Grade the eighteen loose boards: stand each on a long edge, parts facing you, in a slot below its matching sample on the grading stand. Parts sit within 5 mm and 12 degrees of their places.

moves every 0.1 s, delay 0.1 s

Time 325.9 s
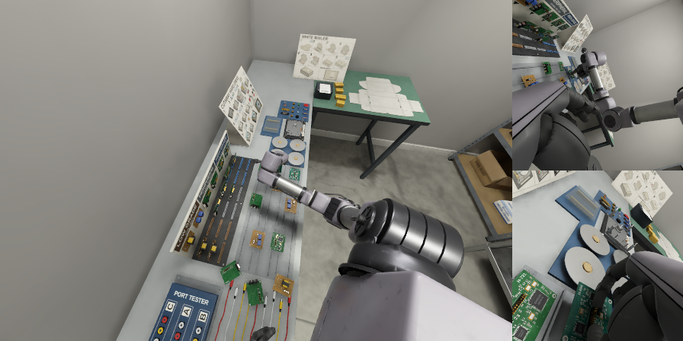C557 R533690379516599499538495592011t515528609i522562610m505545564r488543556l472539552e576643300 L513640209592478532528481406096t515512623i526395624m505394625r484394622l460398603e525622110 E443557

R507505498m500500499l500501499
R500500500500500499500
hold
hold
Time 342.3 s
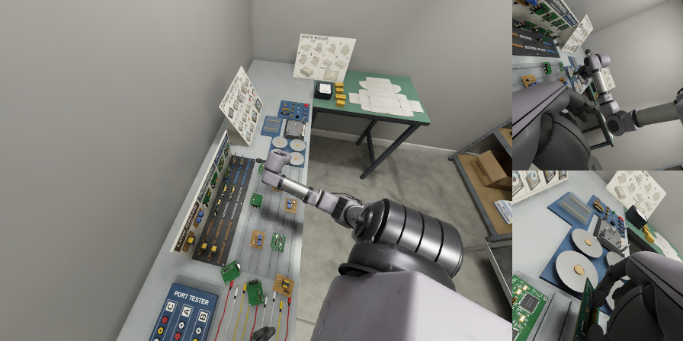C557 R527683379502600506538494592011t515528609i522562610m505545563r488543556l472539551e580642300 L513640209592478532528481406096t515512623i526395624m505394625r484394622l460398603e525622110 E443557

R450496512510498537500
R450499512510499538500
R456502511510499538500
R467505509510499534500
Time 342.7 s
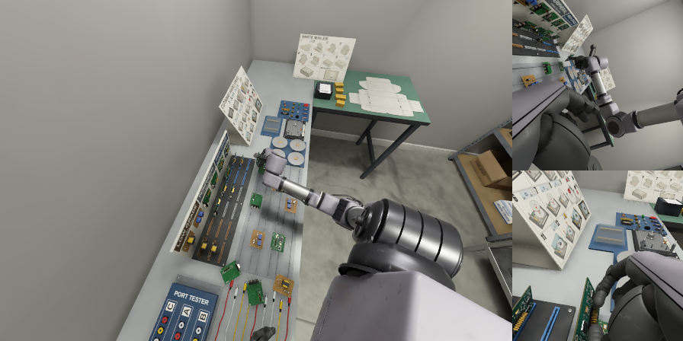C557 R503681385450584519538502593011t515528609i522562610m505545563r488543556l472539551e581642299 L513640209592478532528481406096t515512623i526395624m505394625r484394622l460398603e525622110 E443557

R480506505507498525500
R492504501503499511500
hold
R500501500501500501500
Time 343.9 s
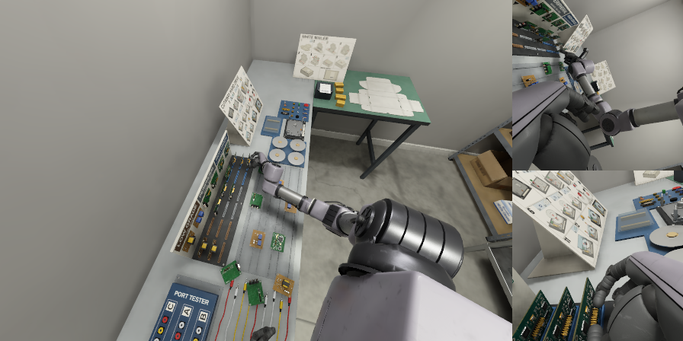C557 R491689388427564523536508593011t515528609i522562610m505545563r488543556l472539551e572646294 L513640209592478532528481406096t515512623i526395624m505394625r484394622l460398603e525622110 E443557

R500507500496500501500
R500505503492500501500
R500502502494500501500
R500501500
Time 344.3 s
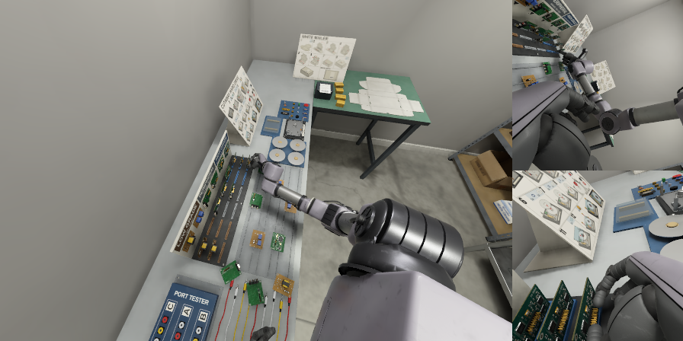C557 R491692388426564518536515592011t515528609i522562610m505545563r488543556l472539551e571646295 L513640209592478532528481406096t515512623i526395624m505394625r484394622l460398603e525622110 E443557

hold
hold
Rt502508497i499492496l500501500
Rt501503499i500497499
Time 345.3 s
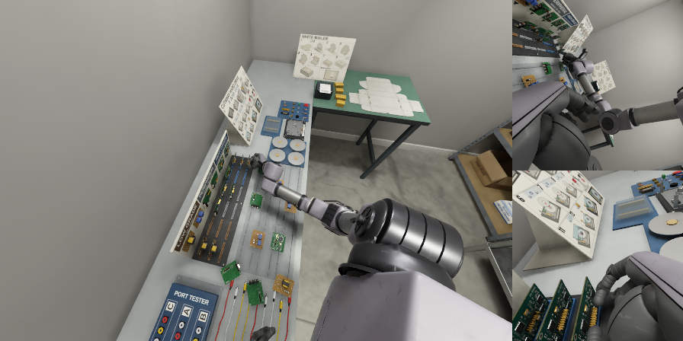C557 R491692388426564518536516592014t515526609i522564610m505545563r488543556l473539551e572646295 L513640209592478532528481406096t515512623i526395624m505394625r484394622l460398603e525622110 E443557

Rt500498500i500505500m500499506r500499505l500499505
Rm500500506r500499505l500500506
R501499500t501501500m500500506r500499505l500499505
R505495499500500498500m500500505r500499505l500500503
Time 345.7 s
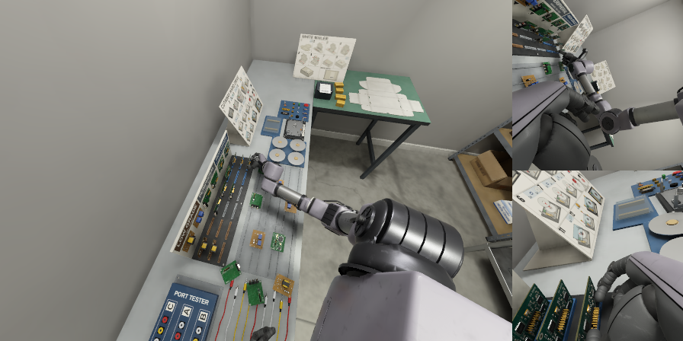C557 R491692388425564518536516592019t515523609i523569610m505544569r488542561l473538557e571646295 L513640209592478532528481406096t515512623i526395624m505394625r484394622l460398603e525622110 E443557

R510490497499500495500m500499504r500499504l500500502
R513487495496500485500
R515486493494500474500
R512487491492499467500m500500501
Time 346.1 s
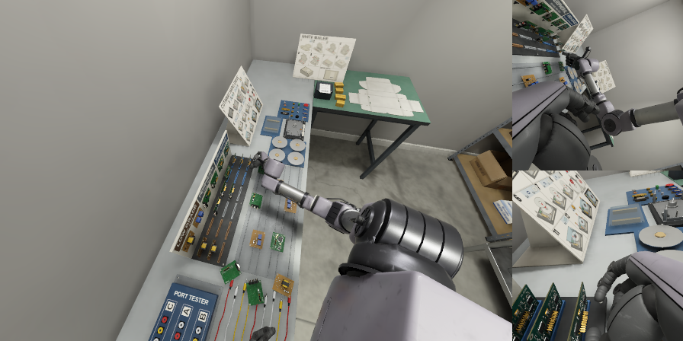C557 R496688386437576516538513592018t516524609i523569610m505543574r489540566l473538559e575645297 L513640209592478532528481406096t515512623i526395624m505394625r484394622l460398603e525622110 E443557

R510490489491499462500
R508494490491500462500
R506497490491500461500
R504499491491500461500
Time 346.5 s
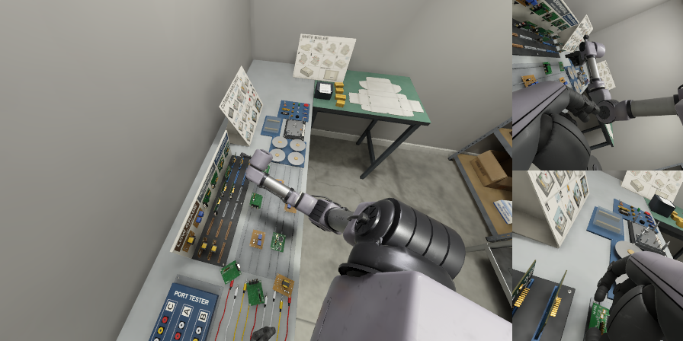C557 R503685381486599504542502591017t516524609i523569610m505543574r489540566l473538559e561646299 L513640209592478532528481406096t515512623i526395624m505394625r484394622l460398603e525622110 E443557

R503501491491500461500
R501503493491500465500
R500504495493500470500
R500502497496499482500
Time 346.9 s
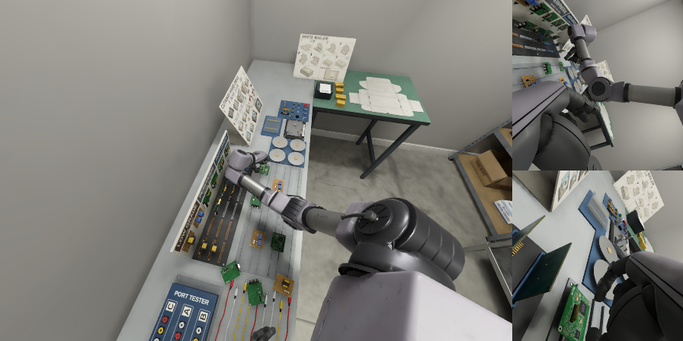C557 R507686378539592491540492591017t516524609i523569610m505543574r489540566l473538559e536643299 L513640209592478532528481406096t515512623i526395624m505394625r484394622l460398603e525622110 E443557

R500501498
hold
hold
hold
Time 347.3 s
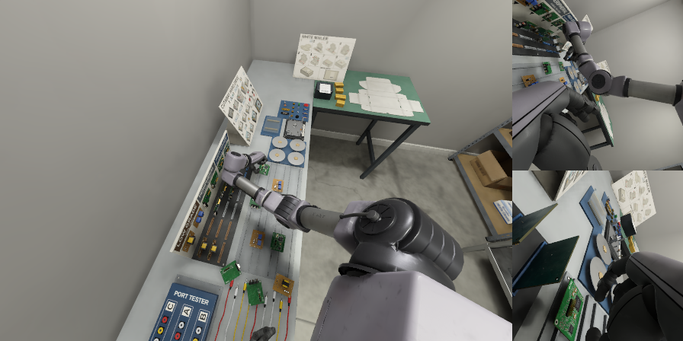C557 R507686377549587490539490592017t516524609i523569610m505543574r489540566l473538559e530641300 L513640209592478532528481406096t515512623i526395624m505394625r484394622l460398603e525622110 E443557

hold
R506510507t500499500i500501500
R510518513500500499500
R508519512t500499500
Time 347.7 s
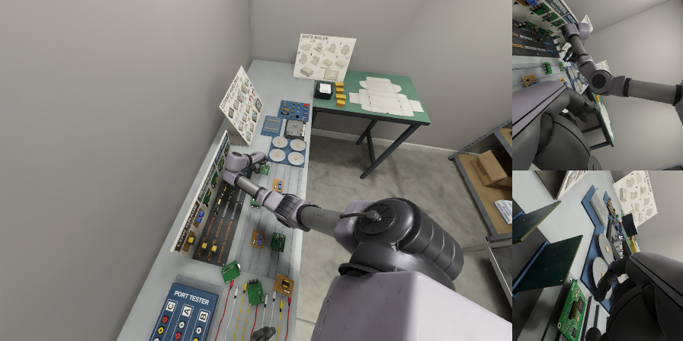C557 R509689379549587489538490592018t516523609i523570610m505543574r489540566l473538559e530641300 L513640209592478532528481406096t515512623i526395624m505394625r484394622l460398603e525622110 E443557

R503517507
R500515503
R499510501
R499505500
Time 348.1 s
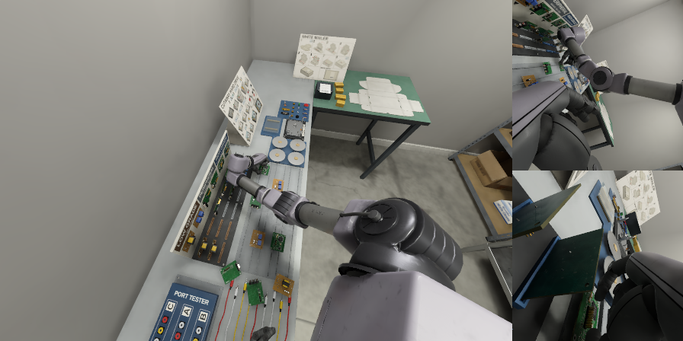C557 R510696382549586489539489592019t516523609i523570610m505543574r489540566l473538559e528639303 L513640209592478532528481406096t515512623i526395624m505394625r484394622l460398603e525622110 E443557

hold
hold
hold
Rt500504500i500496500
Rt500505500i500494500
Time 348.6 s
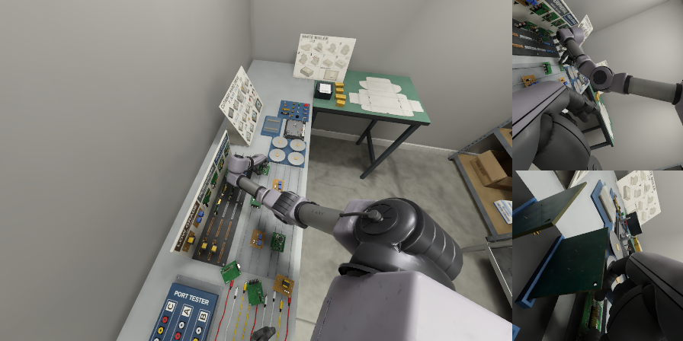C557 R510697382549586490538489592019t516523609i523570610m505543574r489540566l473538559e528639303 L513640209592478532528481406096t515512623i526395624m505394625r484394622l460398603e525622110 E443557

hold
Ri500494500
Ri500494500
Rt500501500i500494500
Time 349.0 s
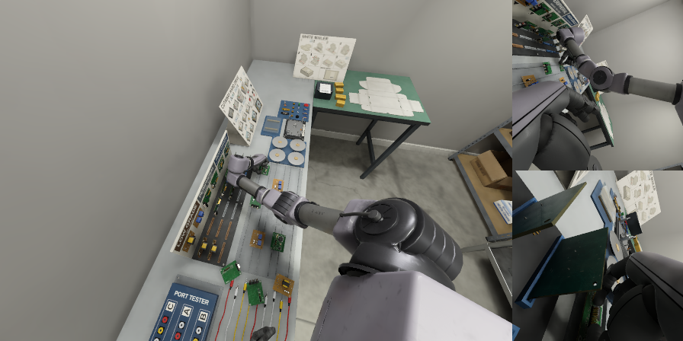C557 R510697382549586490538489592010t516528609i522563610m505543574r489540566l473538559e528639303 L513640209592478532528481406096t515512623i526395624m505394625r484394622l460398603e525622110 E443557

Rt500499499i500498498
Rt501504497i500495496m500500498r500500499l500500499
Rt501509496i499492495m500500497r500500497l500500497
Rt501510496i499491495m500500497
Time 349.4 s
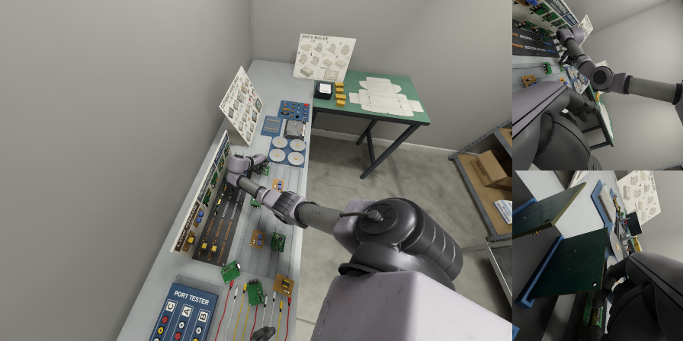C557 R510697382549586490538489592011t515527608i522561610m505543573r489540565l473538559e528639303 L513640209592478532528481406096t515512623i526395624m505394625r484394622l460398603e525622110 E443557

Rt501511496i499489495m500500497r500500497l500500498
Rt501508498i499492497m500500497r500500497l500500498
Rt501505499i499494498m500500497l500500498
Rm500500497r500500497l500500498
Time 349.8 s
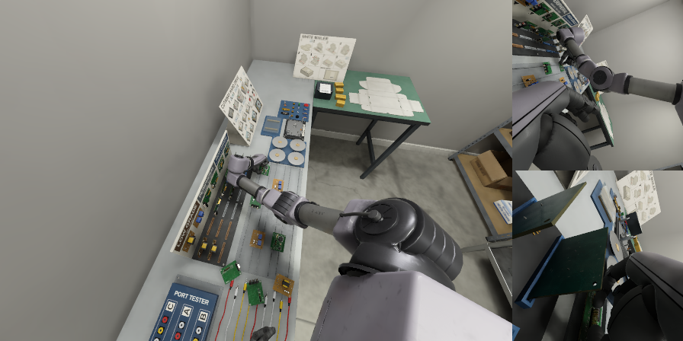C557 R510697382549586490538489592010t515527609i522561610m505543569r489540561l473538555e528639303 L513640209592478532528481406096t515512623i526395624m505394625r484394622l460398603e525622110 E443557

Rt502505498m500500497l500501498
Rm500500497r500501497l500501498
R500498500
R500496500m500501498r500501499l500501499
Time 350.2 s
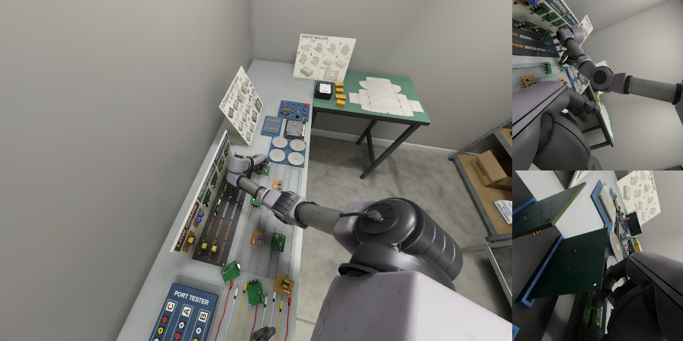C557 R510696382549586490538489592010t515527609i522561610m505543565r488541558l473539553e528639303 L513640209592478532528481406096t515512623i526395624m505394625r484394622l460398603e525622110 E443557

R500493500
R500491500
R500490500
R500489500
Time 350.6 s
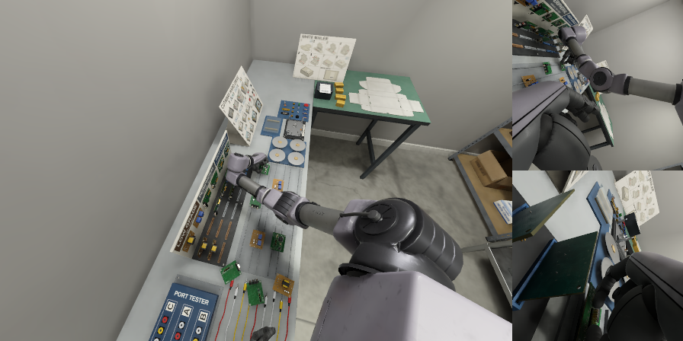C557 R510693382549587490538489592011t516527609i522561610m505544564r488542557l472540552e529639303 L513640209592478532528481406096t515512623i526395624m505394625r484394622l460398603e525622110 E443557

R500489500
R500492500
R500496500
hold
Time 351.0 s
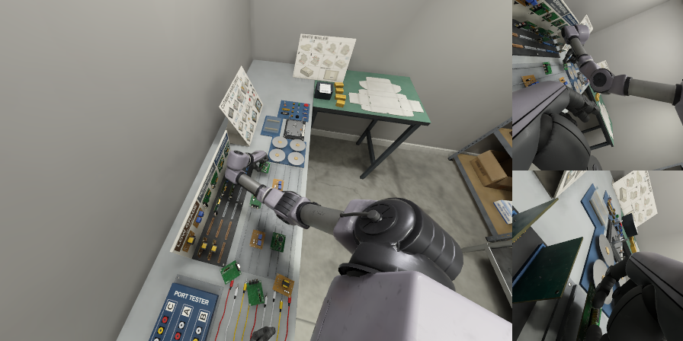C557 R510689382549586490538489592011t516527609i522561610m505544564r488542557l472540552e530640303 L513640209592478532528481406096t515512623i526395624m505394625r484394622l460398603e525622110 E443557

hold
hold
R500495500
R500488500500500501500
R497478497501500505500
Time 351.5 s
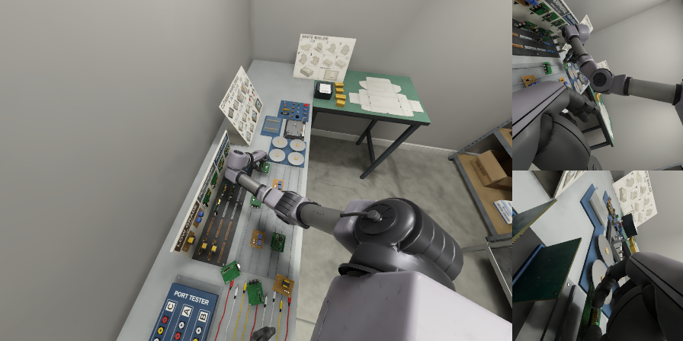C557 R510688382549586490538489592011t516527609i522561610m505544564r488542557l472540552e530640303 L513640209592478532528481406096t515512623i526395624m505394625r484394622l460398603e525622110 E443557

R493470493503500512500
R487471487507499525500t500506497r500501499l500500499
R482477480511498536500t500507497i499494497
R478487477512497541500t501508497i500492496m500501499
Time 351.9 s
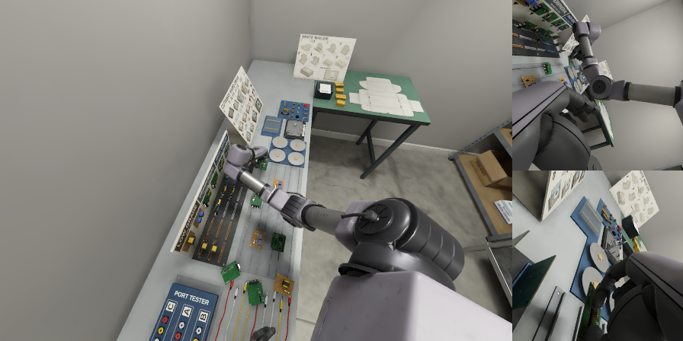C557 R504676378523597498540493592011t515527609i522561611m505544564r488542557l472540551e543646298 L513640209592478532528481406096t515512623i526395624m505394625r484394622l460398603e525622110 E443557

R474495477511497542500t501509496i499491495l500501500
R471502480511497542500t502510496i499490494
R469509482511498543500t502511496i499489494
R468516487510498540500
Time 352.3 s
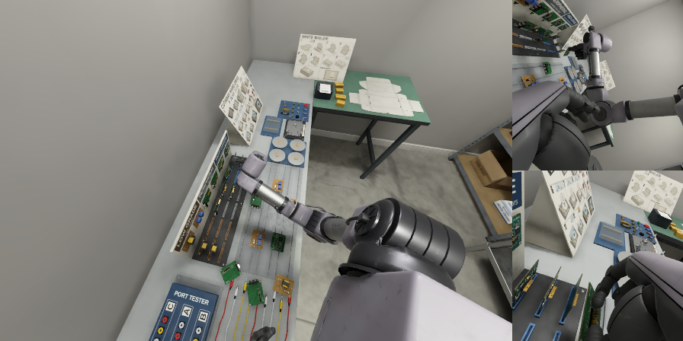C557 R492674370470594513538500593011t515527609i522561611m505545563r488543556l472540551e558650289 L513640209592478532528481406096t515512623i526395624m505394625r484394622l460398603e525622110 E443557

R470519493509498533500
R480514496506498521500
hold
Rt502510496i499491495
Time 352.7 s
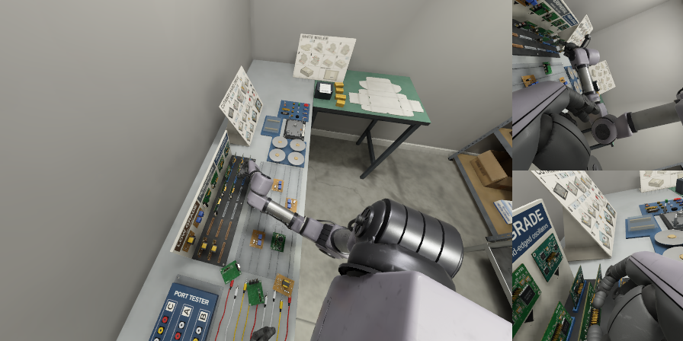C557 R479679366430568522534505594011t515527609i522561611m505545563r488543556l472541551e565652278 L513640209592478532528481406096t515512623i526395624m505394625r484394622l460398603e525622110 E443557

Rt502506497i500494496l500500499
R499502501t502505498i500495497
R494510502499502501500
R490517504498503502500t501505498l500500501
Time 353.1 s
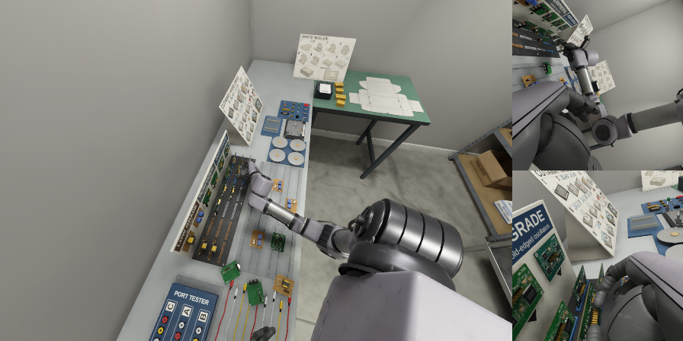C557 R479680366429567522534505594011t516527609i522561610m505545563r488543556l472541551e565652278 L513640209592478532528481406096t515512623i526395624m505394625r484394622l460398603e525622110 E443557

R491517502498502502500
R496514501
R499511499
R499508498499500500500
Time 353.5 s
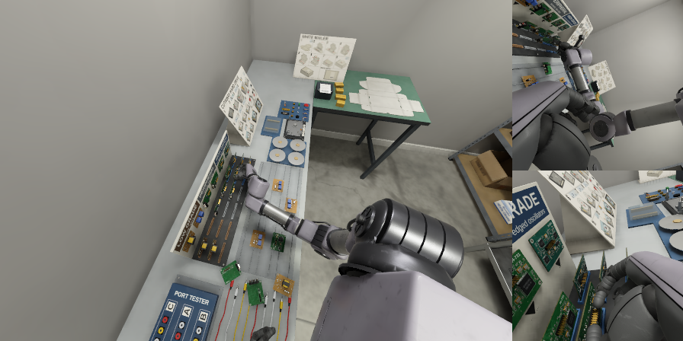C557 R476687367428566522536508593011t516527609i522561610m505545563r488543556l472541551e561652278 L513640209592478532528481406096t515512623i526395624m505394625r484394622l460398603e525622110 E443557

R499506500496500501500
R500505503493500502500
R501503502494500501500
hold
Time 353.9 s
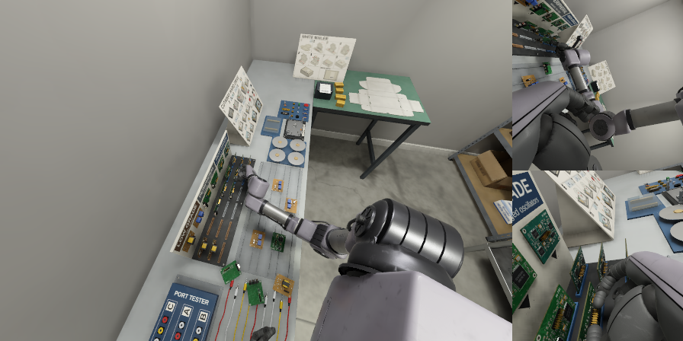C557 R475690367427566518536514592011t515527609i522561610m505545563r488543556l472541551e560652279 L513640209592478532528481406096t515512623i526395624m505394625r484394622l460398603e525622110 E443557

hold
Rt501506498i499493497
Rt501505498i500495497
Rt500502499i500498499
Rt500499500i500501500
hold
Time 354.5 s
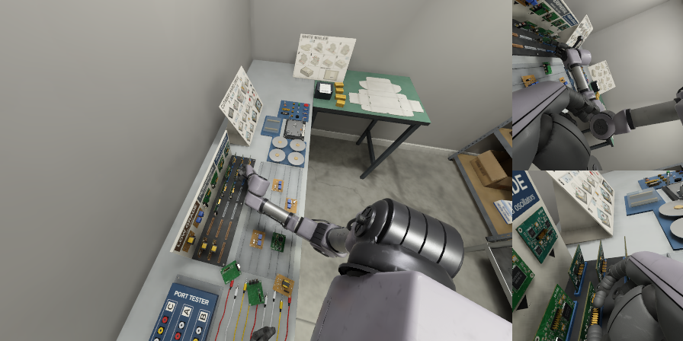C557 R475690367427567517536516592011t515527609i522561610m505545563r488543556l472541551e560652280 L513640209592478532528481406096t515512623i526395624m505394625r484394622l460398603e525622110 E443557

Rt500498500i500501500
Ri500502500
Rt500497500i500504500
Rt500496500i500507500m500499503r500499503l500499502
Rt500498500m500498507r500498506l500499504
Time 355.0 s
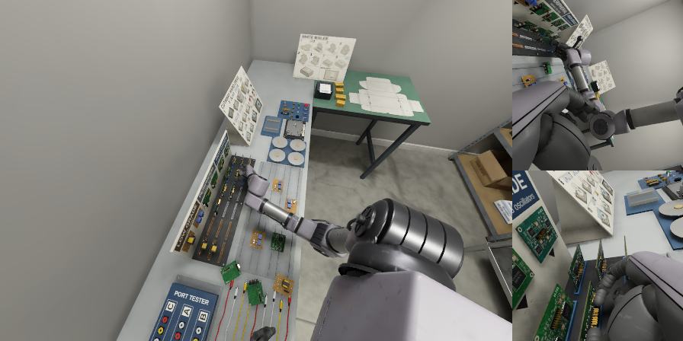C557 R475690367427567517536516592016t515524608i522565610m505545563r488543556l472540552e560652280 L513640209592478532528481406096t515512623i526395624m505394625r484394622l460398603e525622110 E443557

Rt500501500m500498507r500498506l500499504
R500499500m500500506r500499505l500499504
R503492501m500500504r500499504l500499504
R506483501501500499500m500500503r500500503l500499503
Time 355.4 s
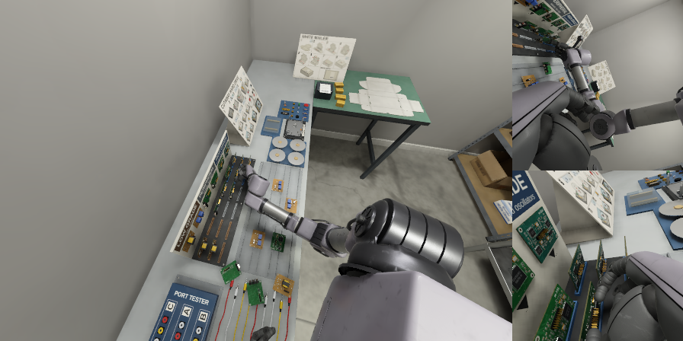C557 R475689367427567517536516592018t515523608i523569610m505543571r489540564l473539557e560652280 L513640209592478532528481406096t515512623i526395624m505394625r484394622l460398603e525622110 E443557

R507469500502493496500m500500502l500499502
R505459499504484492500
R499463497507474488500
R493475495508467485500
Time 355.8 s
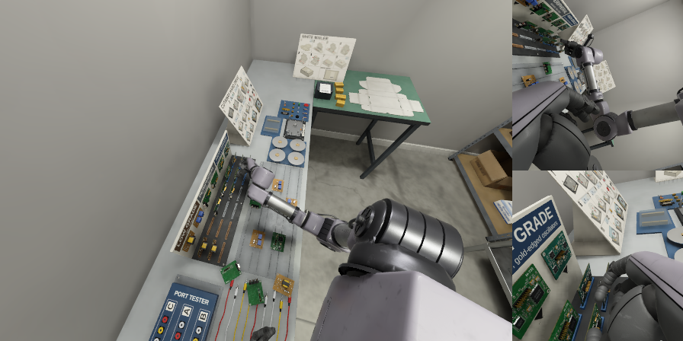C557 R478676367431572509522509597018t515524608i523569610m505543574r489540566l473538559e566651284 L513640209592478532528481406096t515512623i526395624m505394625r484394622l460398603e525622110 E443557

R492484494510464483500
R494489493511464484500
R498494491512464485500
R502498491512463486500
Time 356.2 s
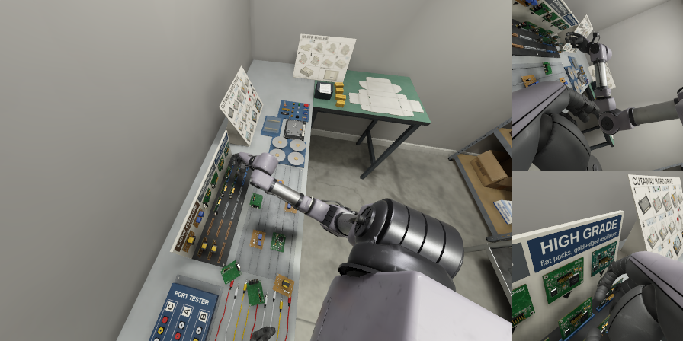C557 R476670363452587489469495595018t515524608i523569610m505543574r489540566l473538559e571647294 L513640209592478532528481406096t515512623i526395624m505394625r484394622l460398603e525622110 E443557

R505501491512463486500
R507503491512464488500
R510507490512463489500
R514509490512462490500
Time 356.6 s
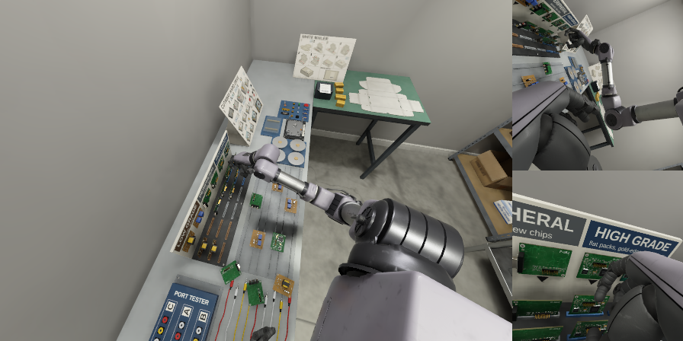C557 R479671359477597487422490562018t515524608i523569610m505543574r489540566l473538559e575641303 L513640209592478532528481406096t515512623i526395624m505394625r484394622l460398603e525622110 E443557

R517511491512461492500
R520512492511461494500
R523514493511461496500
R525515494510461498500
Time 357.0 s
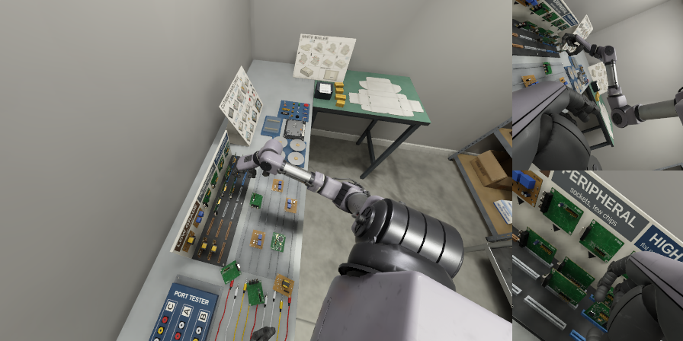C557 R489676355494600499400494499018t515524608i523569610m505543574r489540566l473538559e583633313 L513640209592478532528481406096t515512623i526395624m505394625r484394622l460398603e525622110 E443557

R529517494509460500500
R533517495508460502500
R537516497507461506500
R539515498506462510500
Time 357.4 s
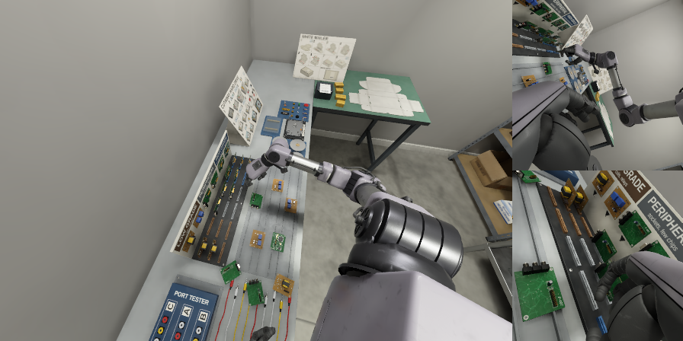C557 R500683352490599507415495447018t515524608i523569610m505543574r489540566l473538559e589626317 L513640209592478532528481406096t515512623i526395624m505394625r484394622l460398603e525622110 E443557

R541513501505465513500
R544511503505467517500
R544506508506473520500
R545502512507478522500
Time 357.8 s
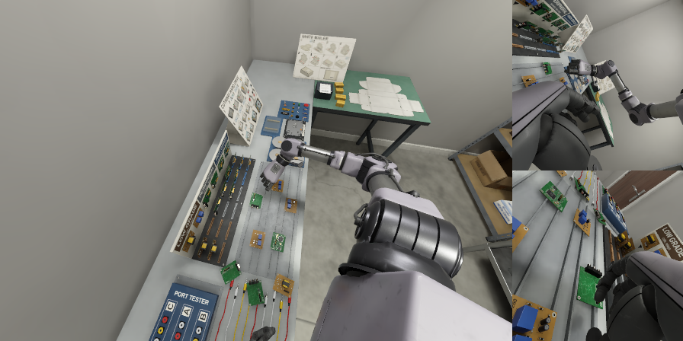C557 R517687353464593505455487412018t515524608i523569610m505543574r489540566l473538559e596615323 L513640209592478532528481406096t515512623i526395624m505394625r484394622l460398603e525622110 E443557

R541498516509483521500
R535495518510488520500
R521496512506494512500
R507498504502498504500
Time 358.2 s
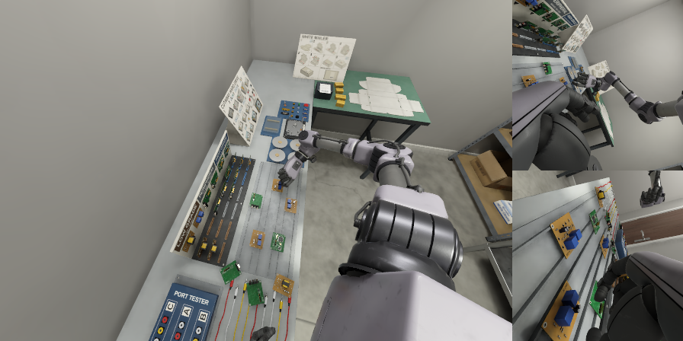C557 R533685360437578505479489403018t515524608i523569610m505543574r489540566l473538559e601603327 L513640209592478532528481406096t515512623i526395624m505394625r484394622l460398603e525622110 E443557

hold
R499501499500500500500
hold
Rt500498500i500501500
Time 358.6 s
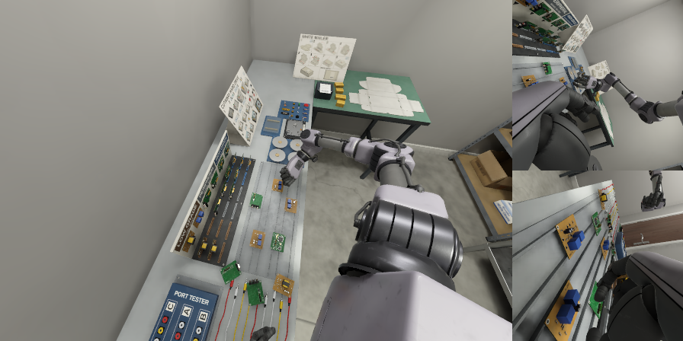C557 R533685360436577505480490403018t515524608i523569610m505543574r489540566l473538559e602602328 L513640209592478532528481406096t515512623i526395624m505394625r484394622l460398603e525622110 E443557

R497504496t500494500i500505499
R495508492t501491501i501508500
R495510489t501491503i501509503
R496510490
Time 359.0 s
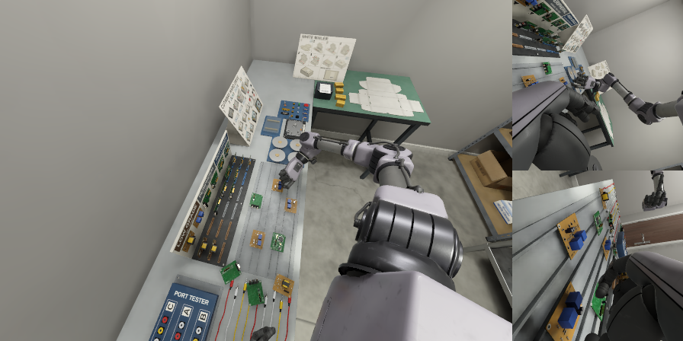C557 R532687357436577505480490403028t515517609i524576610m505543574r489540566l473538559e602604327 L513640209592478532528481406096t515512623i526395624m505394625r484394622l460398603e525622110 E443557

R497513493
R498515496
R499514498
R500512500
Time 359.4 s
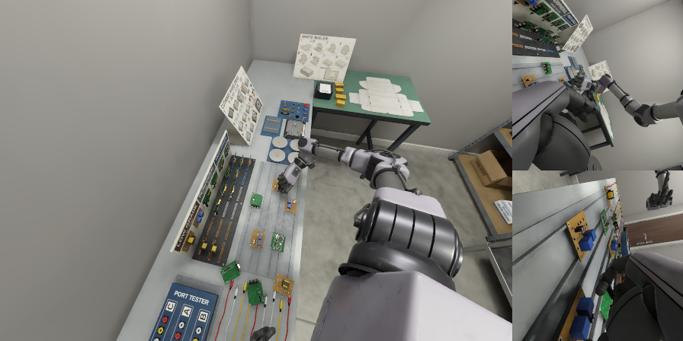C557 R530693355436577505480489403034t516513611i524580613m505543574r489540566l473538559e601610324 L513640209592478532528481406096t515512623i526395624m505394625r484394622l460398603e525622110 E443557

R500507501501500500500
R500502500
hold
hold
